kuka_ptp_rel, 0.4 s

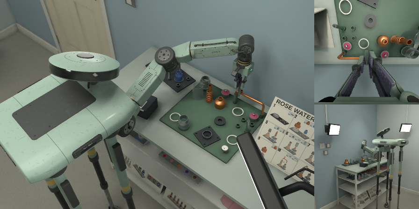R joints -12 112 88 62 -109 -102 -58, 800 -222 195, 1 0 -100, -10 99 0, 11. Torso joints 597. Base. Camera -257 -909 1442, 41 53 -75, 74 -67 -7

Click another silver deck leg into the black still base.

PTP_REL {A1 -11.58, A2 -0.05, A3 -1.37, A4 5.40, A5 -0.47, A6 0.63, A7 1.67}
GRIP(0.2)
SET_torso({t1 1.0})
